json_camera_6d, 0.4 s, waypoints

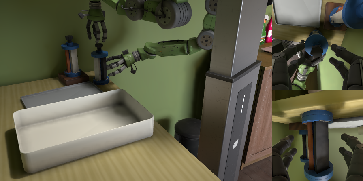R -153 -124 1453, -92 38 -7, 23 41 -88, 109, tips 18 -63 146, 18 62 147, -18 62 147, -18 -62 147. L -201 -266 1370, -2 89 45, -58 -38 72, 59, tips 19 37 146, 18 -37 147, -18 -38 146, -18 38 147. Base. Camera 580, 0 -91 -42
{"right": {"position": [-0.153, -0.124, 1.453], "rotation": [0.308, 0.830, 0.464, 0.234, 0.407, -0.883], "gripper": 0.109, "thumb": [0.018, -0.063, 0.146], "index": [0.018, 0.062, 0.147], "middle": [-0.018, 0.062, 0.147], "ring": [-0.018, -0.062, 0.147]}, "left": {"position": [-0.201, -0.266, 1.370], "rotation": [-0.815, 0.242, -0.526, -0.578, -0.377, 0.723], "gripper": 0.059, "thumb": [0.019, 0.037, 0.146], "index": [0.018, -0.037, 0.147], "middle": [-0.018, -0.038, 0.146], "ring": [-0.018, 0.038, 0.147]}, "base": [0.000, 0.000, 0.000]}

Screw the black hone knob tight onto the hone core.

{"right": {"position": [-0.117, -0.129, 1.460], "rotation": [0.309, 0.831, 0.463, 0.232, 0.406, -0.884], "gripper": 0.110, "thumb": [0.018, -0.063, 0.146], "index": [0.018, 0.063, 0.146], "middle": [-0.018, 0.063, 0.147], "ring": [-0.018, -0.063, 0.146]}, "left": {"position": [-0.237, -0.282, 1.325], "rotation": [-0.813, 0.226, -0.536, -0.563, -0.538, 0.628], "gripper": 0.060, "thumb": [0.019, 0.037, 0.146], "index": [0.018, -0.038, 0.147], "middle": [-0.018, -0.038, 0.146], "ring": [-0.018, 0.038, 0.146]}, "base": [0.000, 0.000, 0.000]}
